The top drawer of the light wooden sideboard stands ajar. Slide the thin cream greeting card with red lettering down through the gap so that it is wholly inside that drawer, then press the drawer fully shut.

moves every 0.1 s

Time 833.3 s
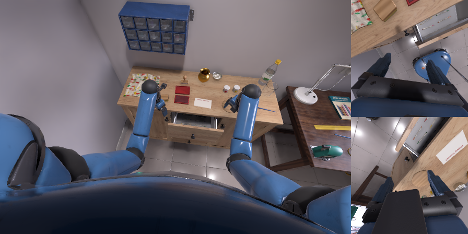C560 R583675359501599514436490576094e564641277 L474675364507599512573504432094e454644283

R500500500500500500460
R497502504502502501460
R491504511505506502460
R484508520508511503500
R479511528511514504500
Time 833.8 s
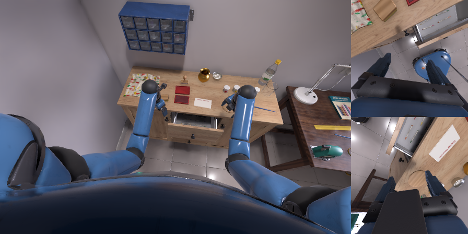C560 R579677364500598521444483581083e562641277 L474675364507599512573504432094e454644283

R476514533513517505467
R473515536514519506500
R473515537515519506500
R473514538516519506500
R473514538516519506500
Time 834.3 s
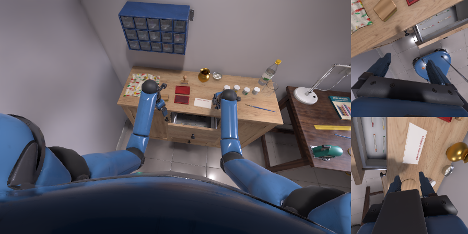C560 R563686386502588548481453586050e558641278 L474675364507599512573504432094e454644283

R474513537516520506500
R476512535515519505500
R478512532513517505500
R481509526511513504500
R486506518509509503500
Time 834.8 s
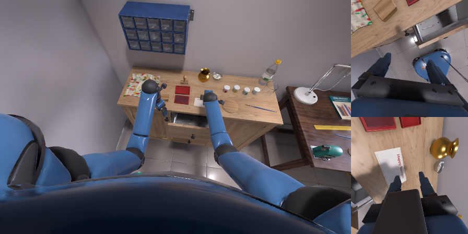C560 R552692402512576564510435575050e551637285 L474675364507599512573504432094e454644283

R492503510505506502500
L500499499
hold
hold
R500500501
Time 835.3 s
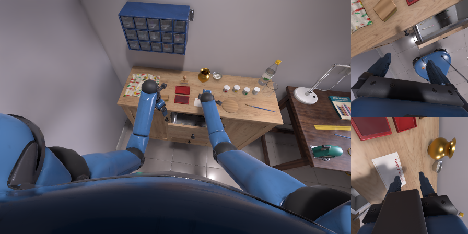C560 R550693405514573567515432572050e550636287 L474675364507599512573504432094e454644283

R501503505
R502507510
R502511514
R502513516500501500500
R502514511
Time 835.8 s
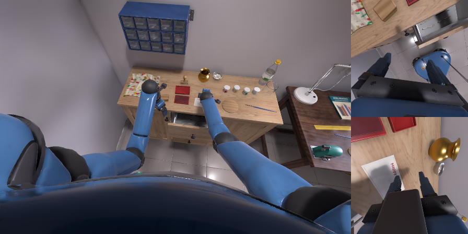C560 R551699411514573566515432572050e550630296 L474675363507599512573504432094e454644283

R501514505
R500513501
R499509498
R498505492
R497505484500500500500
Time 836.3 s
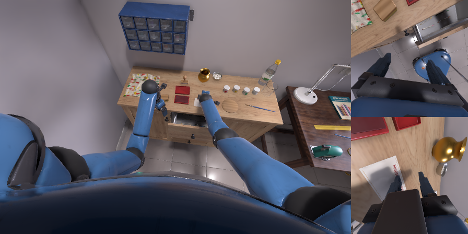C560 R551703411514573567515431571049e549628300 L474675364507599512573504432094e454644283

R497505476
R496505471
R496505469
R496505469
R496505470
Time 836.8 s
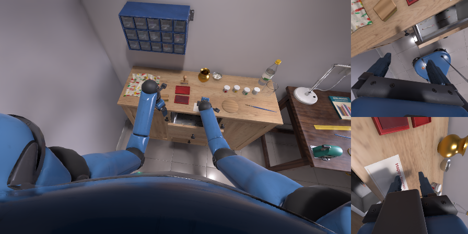C560 R549703397514572567515431571049e550639282 L474675364507599512573504432094e454644283

R496505472
R497505477
R498505482
R499505489
R500505494
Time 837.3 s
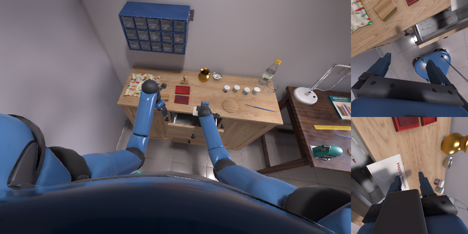C560 R547703389514572568515431571048e550644272 L474675364507599512573504432094e454644283

hold
hold
R500499495
R499493492
R497491485501500500500
R496492477502499499500
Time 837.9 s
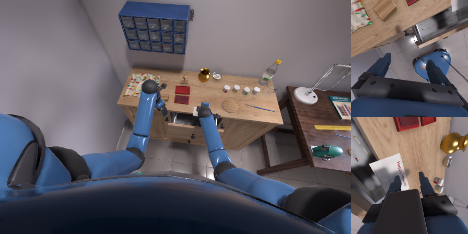C560 R547701386514573567516431571050e551645267 L474675363507599512573504432094e454644283

R495497472503499499500
R495502473503500500500
R496510479502500500500
R498517489
R501520502
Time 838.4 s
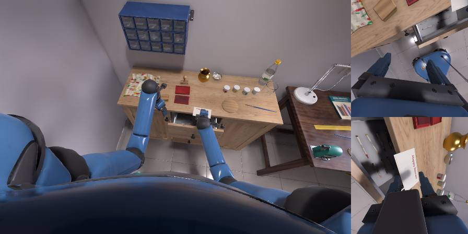C560 R545704373515570570514428568050e552648255 L474675364507599512573504432094e454644283

R502517513
R503510515
R503504512
R502501506
hold
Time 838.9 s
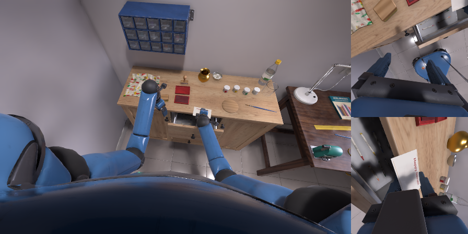C560 R546709379514570570514428568050e551646262 L474675363507599512573504432094e454644283

hold
hold
R500491500500500500460
R500483500500500500460
R500481500500500500460
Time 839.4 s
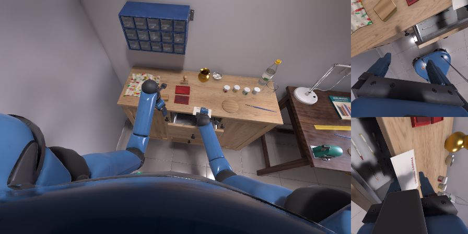C560 R546706379514570570514428568050e551647261 L474675363507599512573504432094e454644283

R500482500
R500486500
R500492501500500500462
R500496501
hold
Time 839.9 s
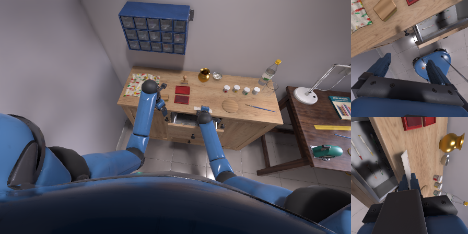C560 R546699379514570570514428568006e551647260 L474675364507599512573504432094e454644283

hold
hold
hold
hold
R499494493498500500500
R497487485495499501500
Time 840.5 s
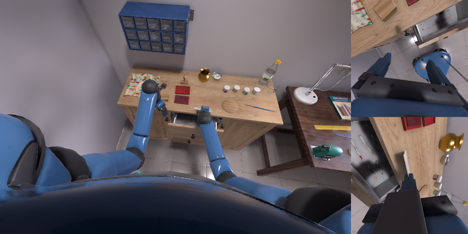C560 R546698378515570570514429569000e552647259 L474675363507599512573504432094e454644283

R494485477491498502500
R491490471487497502500
R489500473485496502500
R490511480484496503500
R492525492484498503500
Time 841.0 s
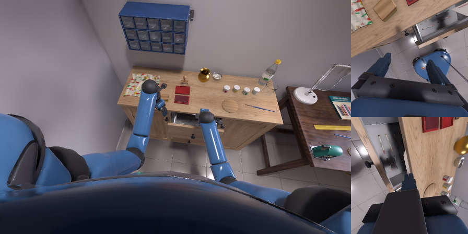C560 R542696365508585552512447584000e552648256 L474675364507599512573504432094e454644283

R494537502485499503500
R495541508486500502500
R497540509487500502500
R499536509489500502500
R501533509492500501500
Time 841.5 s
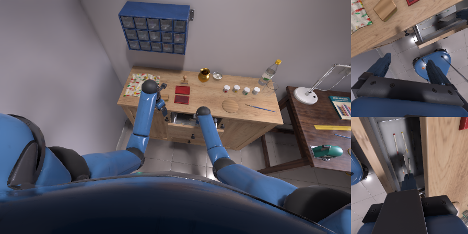C560 R539718368504596528513471595000e549642275 L474675363507599512573504432094e454644283

R501527505495500501500
R501522502
R501518500
R500515499
R500508500
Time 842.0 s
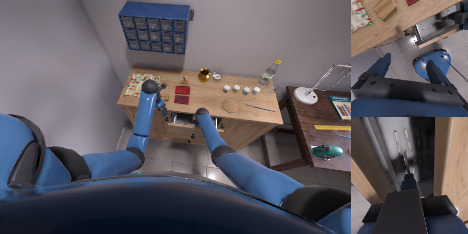C560 R540731370503597524514476596000e548637285 L474675363507599512573504432094e454644283

hold
hold
hold
R500500499500500500520
hold
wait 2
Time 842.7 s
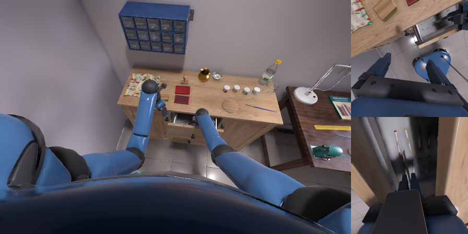C560 R540731370503597524513476596011e548637285 L474675364507599512573504432094e454644283

hold
hold
hold
hold
hold
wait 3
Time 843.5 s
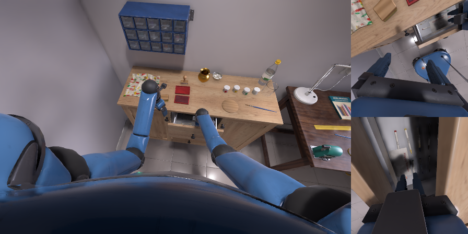C560 R540731370503597524513476596020e548637285 L474675364507599512573504432094e454644283

R500490500502500500480
R500479500503500499500
R500469500505500499500
R499461499507500499500
R497460490510500499500
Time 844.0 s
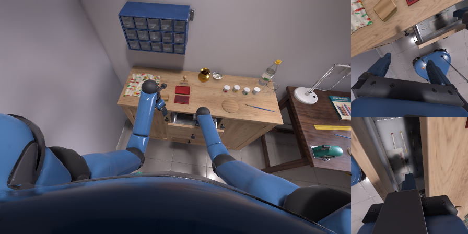C560 R540718369504595531513468594000e549642275 L474675363507599512573503432094e454644283

R495464481512500498500
R492478469514500497500
R489490460515500498500
R488497455516500498500
R488502457516500498500
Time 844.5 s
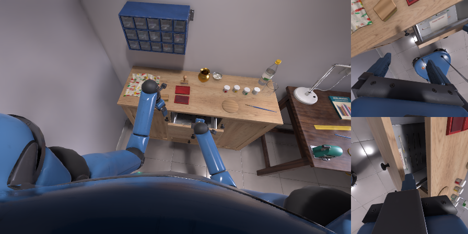C560 R535707352508583555511444582000e554649243 L474675364507599512573503432094e454644283

R489514468514500498500
R492526482511500498500
R495535494508500499500
R497536503506500500500
R499524512
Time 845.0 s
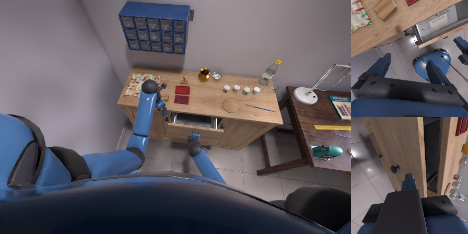C560 R531720343510571570510430570000e557649236 L474675364507599512573504432094e454644283

R501510517501500500500
R502503516
R502501513
R503499515
R503499520
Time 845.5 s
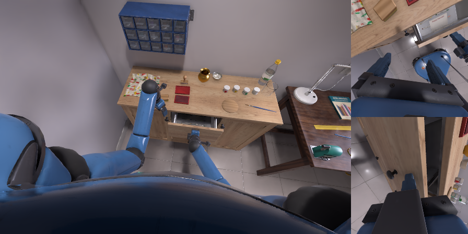C560 R532724351510570571510428569000e554649243 L474675364507599513573504432094e454644283

R504499526
R505499530
R505499531
R505499530
R505500529
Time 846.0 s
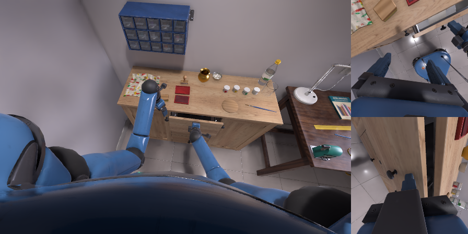C560 R534724365510570571510429569000e550648256 L474675364507599513573504432094e454644283

R505500528
R505500525
R504500523
R504500519
R503500514
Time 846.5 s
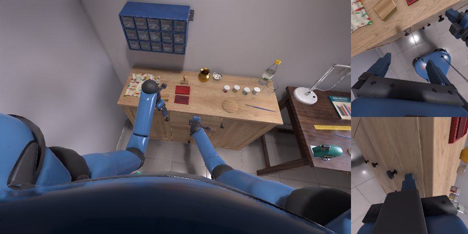C560 R535724377510570571510428569000e548645268 L474675364507599513573504432094e454644283

R503500510
R502500508
R502500507
R502500508
R502500509
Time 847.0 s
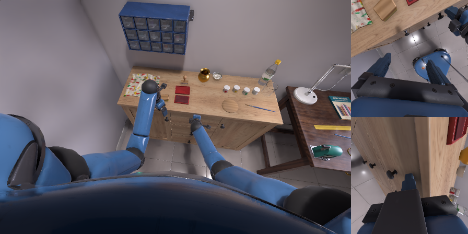C560 R536724380510570571510428569000e547644271 L474675364507599513573504432094e454644284

R503500509
hold
hold
hold
R501498500501500499540
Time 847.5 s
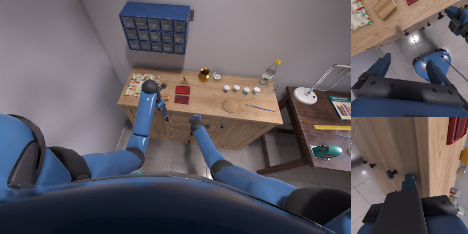C560 R536724380509570571510429569000e548644272 L474675364507599513573504432094e454644284

R500497489501500499540 L501501502
R499496473500501500540
R500493461500501500540
R506488458501500500540
R512486459501500500540
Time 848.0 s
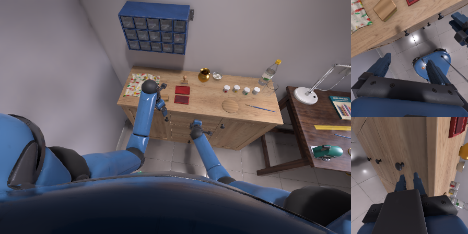C560 R537721365510570571510428569031e551648252 L474675363507599512573503432094e454644283

R515486462500500500540
R515487466500500500540
R512490474500500500535
R509492482
R504496491
